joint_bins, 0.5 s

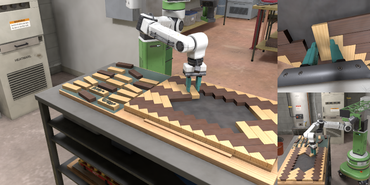R joints 50 103 -101 71 -74 84 29, 891 -122 73, 0 0 -100, -17 -99 0, 34. Torso joints 325. Base. Camera 1894 -658 618, -86 23 -45, 27 96 -2

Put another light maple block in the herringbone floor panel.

128 127 127 129 127 127 129 126 128 128 128 128
